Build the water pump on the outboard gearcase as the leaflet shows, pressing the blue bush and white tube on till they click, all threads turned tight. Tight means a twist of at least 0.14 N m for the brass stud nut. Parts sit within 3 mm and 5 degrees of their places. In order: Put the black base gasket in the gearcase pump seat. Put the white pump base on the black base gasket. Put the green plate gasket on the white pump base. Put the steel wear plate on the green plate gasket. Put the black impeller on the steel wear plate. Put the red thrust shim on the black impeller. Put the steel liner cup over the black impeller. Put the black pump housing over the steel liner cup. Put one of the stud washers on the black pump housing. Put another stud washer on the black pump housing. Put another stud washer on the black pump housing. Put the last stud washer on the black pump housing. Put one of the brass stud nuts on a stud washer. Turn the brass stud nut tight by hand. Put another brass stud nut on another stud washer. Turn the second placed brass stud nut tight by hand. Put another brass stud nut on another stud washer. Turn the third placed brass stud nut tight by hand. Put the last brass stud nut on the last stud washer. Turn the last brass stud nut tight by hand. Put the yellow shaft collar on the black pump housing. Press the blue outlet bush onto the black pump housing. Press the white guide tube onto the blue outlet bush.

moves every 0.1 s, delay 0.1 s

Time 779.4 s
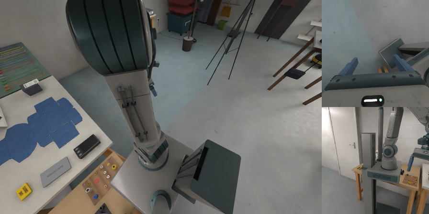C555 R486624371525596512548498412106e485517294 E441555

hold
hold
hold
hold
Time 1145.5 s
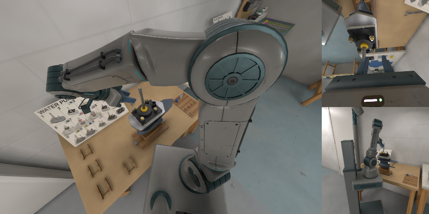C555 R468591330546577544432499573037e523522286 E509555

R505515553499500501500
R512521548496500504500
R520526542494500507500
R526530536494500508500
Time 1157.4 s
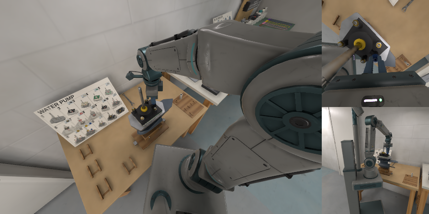C555 R492607334500600501497499600012e538517266 E509555

R500500500
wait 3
R500500500500500500518
hold
hold
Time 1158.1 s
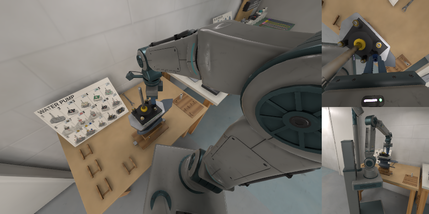C555 R492607334500600501497499600027e538517266 E509555

hold
R501497500
R503488502
R508482506
R516483513
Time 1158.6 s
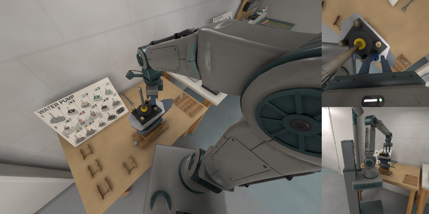C555 R492605335500600501497499600030e537517264 E509555

R525490523
R531502534
R532511541
R532517543
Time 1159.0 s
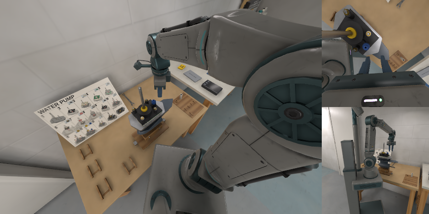C555 R501601344500600501497499600030e540517269 E509555

R531519542
R531521541
R531524540
R530527539
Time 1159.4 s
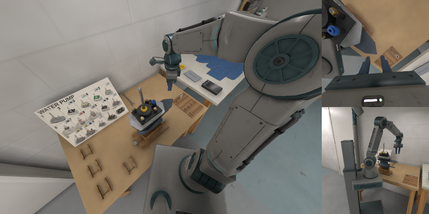C555 R515609362500600500497500600030e550520287 E509555

R528530537500501499500
R526533536500502499500
R525536534501502500500e519523537
R523538533
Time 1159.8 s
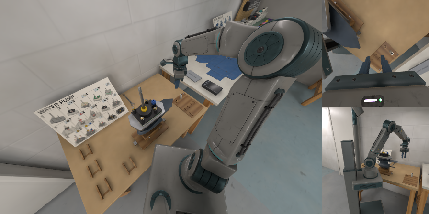C555 R527622378500600500498500600030e558528304 E509555

R523539532501502500500
R521540531
R520541530500502500500
R520543529
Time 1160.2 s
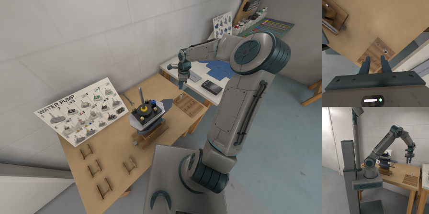C555 R536638391500600500500500600030e565540318 E509555

R518544527500501500500
R514546521501502500500
R509543513
R504534506
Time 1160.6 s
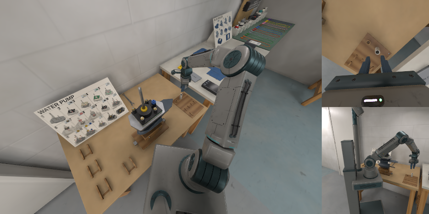C555 R544657402500600500502500600030e568553331 E509555

R501522502
R500510500
hold
hold
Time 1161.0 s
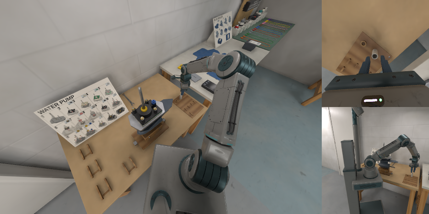C555 R545668404500600500503500600030e568559335 E509555

hold
hold
R500504499
R500509499
R500513499
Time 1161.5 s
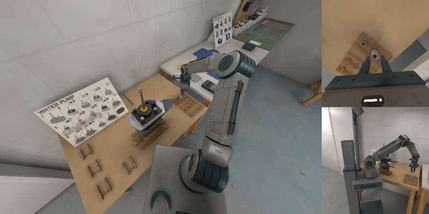C555 R544668404500600500503500600030e568559336 E509555

R500513500
R500513500
R500513500
R500512500
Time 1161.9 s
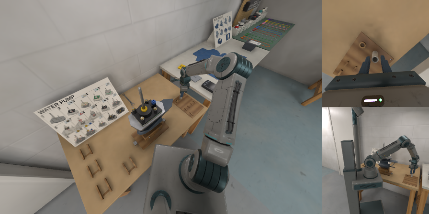C555 R544674404500600500503500600030e568562337 E509555

R500510500
R500508500
R500505500
R500502500
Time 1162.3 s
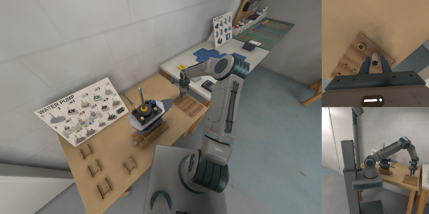C555 R544678404500600500503500600030e568565339 E509555

hold
hold
R501500500500500500484
hold
hold
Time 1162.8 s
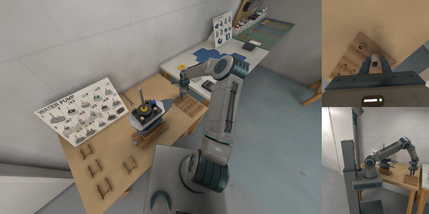C555 R544679404500600500503500600028e568565339 E509555

hold
hold
R500500500500500500493
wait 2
R500491499
R499481499
R498470497
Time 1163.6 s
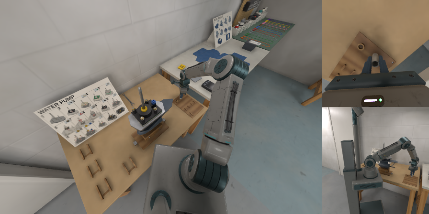C555 R545678404500600500503500600019e568564339 E509555

R496465494
R491459487e499474481
R487457480e497470476
R484457475e494468473
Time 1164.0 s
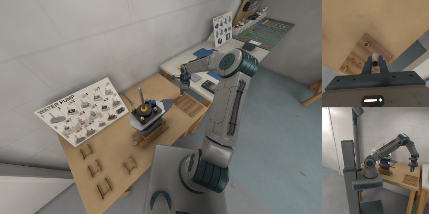C555 R543663401500600501503499600019e567555332 E509555

R483458474e492468472
R482459473e491470471
R481460473e490472470
R480461472499499500500e489474470
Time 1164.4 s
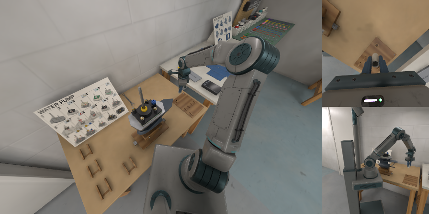C555 R536645390500600501503499600019e564541320 E509555

R479462471e488475469
R477465470500499500500e487477468
R475467468500499500500
R475468468
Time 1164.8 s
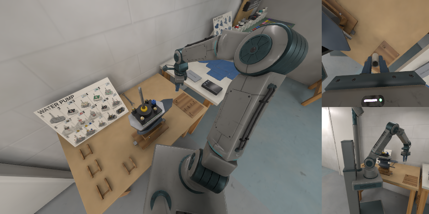C555 R527629378500600501502499600019e559530307 E509555

R475468467499498500500
R475468467
R475469467
R475469467500499500500
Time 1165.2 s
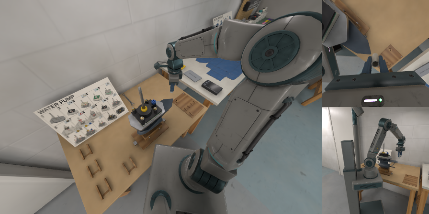C555 R516616364500600501500499600019e552522291 E509555

R474469467
R474469467499499500500
R474470467499498501500
R473472466
